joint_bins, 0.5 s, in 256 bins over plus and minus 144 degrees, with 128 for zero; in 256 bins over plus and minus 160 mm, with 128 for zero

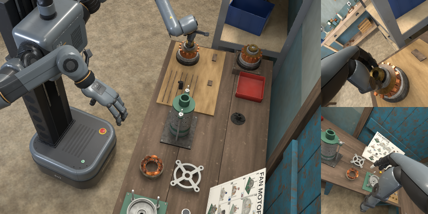R joints 40 102 -1 128 97 -85 48, 478 -288 1184, 0 0 -100, 100 0 0, 96, tips 17 -13 122, 29 106 123, 6 107 125, -18 107 121. L joints 98 82 -110 109 81 -96 146, 535 423 928, -1 1 -100, 22 -97 -1, 33, tips 16 -20 123, 26 -70 125, 6 -69 124, -14 -43 56. Torso joints 590. Base. Camera 877 -878 2143, -20 56 -80, 91 41 5

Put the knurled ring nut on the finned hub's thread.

128 128 128 128 128 128 128 255 128 128 128 128 128 128 128 128 128 128 128 128 127 146 124 142 104 156 87 48 128 128 128 128 128 128 128 128 128 128 128 128 128 128 128 128
